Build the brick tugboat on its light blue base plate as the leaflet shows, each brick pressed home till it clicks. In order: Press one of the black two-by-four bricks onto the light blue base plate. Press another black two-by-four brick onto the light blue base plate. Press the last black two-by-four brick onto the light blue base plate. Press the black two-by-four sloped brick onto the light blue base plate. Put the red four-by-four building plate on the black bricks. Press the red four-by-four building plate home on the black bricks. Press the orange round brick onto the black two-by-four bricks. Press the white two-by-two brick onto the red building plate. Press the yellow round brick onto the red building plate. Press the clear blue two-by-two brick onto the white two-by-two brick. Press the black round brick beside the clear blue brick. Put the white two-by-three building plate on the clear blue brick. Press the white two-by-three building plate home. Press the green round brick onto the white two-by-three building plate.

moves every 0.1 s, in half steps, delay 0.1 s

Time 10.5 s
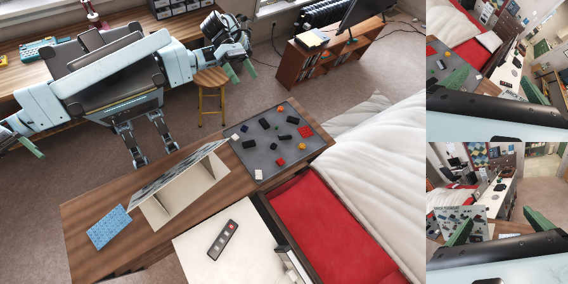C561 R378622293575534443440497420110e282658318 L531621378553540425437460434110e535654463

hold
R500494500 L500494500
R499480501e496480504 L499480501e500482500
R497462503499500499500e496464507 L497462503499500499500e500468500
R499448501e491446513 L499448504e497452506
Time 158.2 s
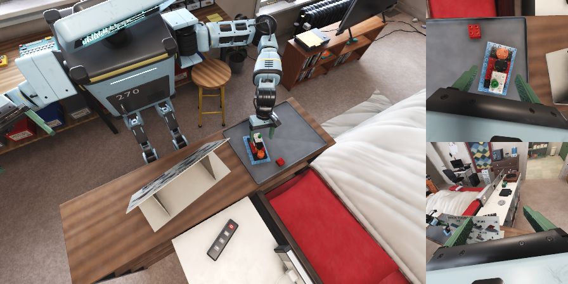C561 R395602300575534444441497419110e298636329 L559700362507594466402500478082e555628457

L505518453536500506500
L504532463537500507500
L502546474534500507500e490504396
L501554487527500506500
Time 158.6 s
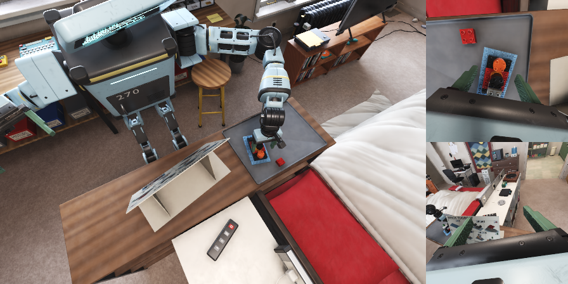C561 R395602300575535444441497419110e298636329 L560707352500600494402499478082e556627428

L500550494514500502500
L500544500
L501534501
L500520500
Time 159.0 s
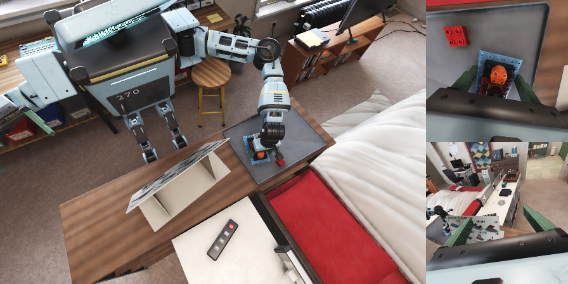C561 R395602300575534444441497419110e298636329 L560717352499600501402499478082e555631421

L500508500
hold
hold
hold
L500500500500500500460
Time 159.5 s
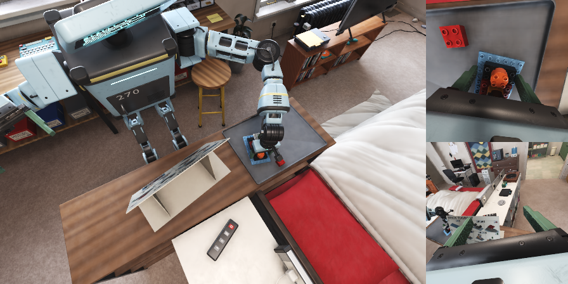C561 R395602300575534444441497419110e298636329 L560718352499600501402499478082e555632421

L500500500500500500460
L500500500500500500460
L500500500500500500460
L500500500500500500490
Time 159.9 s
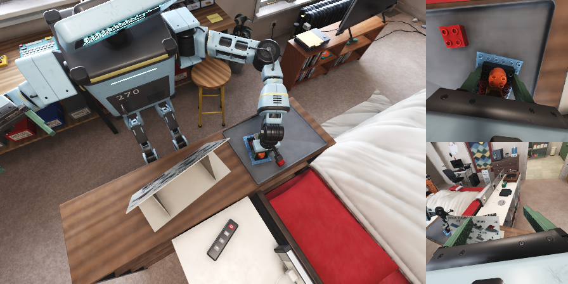C561 R395602300575534444441497419110e298636329 L560718352499600501402499478062e555632421

L500500500500500500490
L500488500500500500490
L500468500
L500442500499500499500
L499420499496500499500
L496402502493500499500
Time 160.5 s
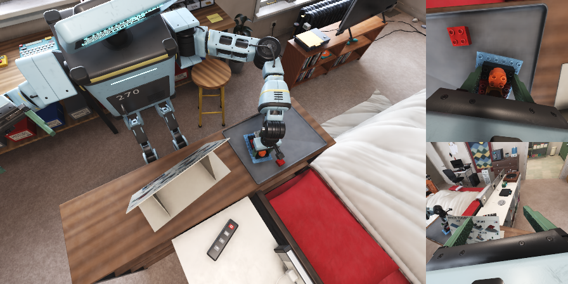C561 R396602300575534444441497419110e298636329 L560709352500600500402500478062e555627425

L492388503489502498500e505454545
L487380502481502496500
L482380502479502497500
L477380504477502495500
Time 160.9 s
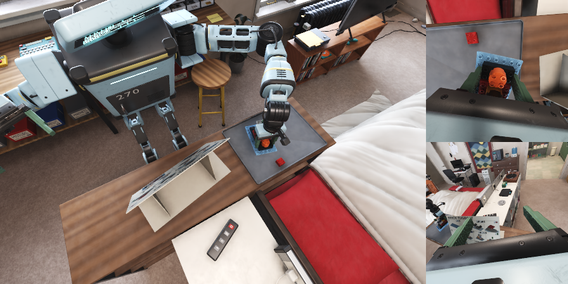C561 R395602300575534444441497419110e298636328 L558684352502599488402500480062e556619437

L472378504476502497500
L469380504476502497500e496474545
Re497496503 L468382505477502495500e494474538
L468390505480500495500e494478527
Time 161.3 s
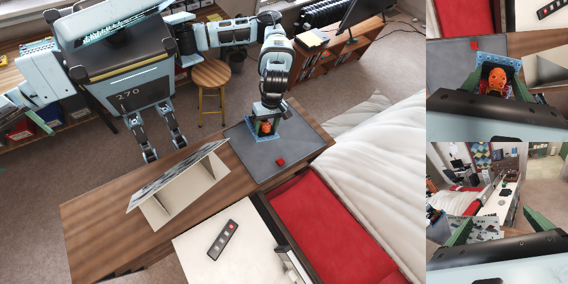C561 R395602300575534444441497419110e298636329 L552657353506595470402500481062e555613447

L470408505486500498500e495482517
L476420502487502499500
L480442501493502499500
L487464502496500499500
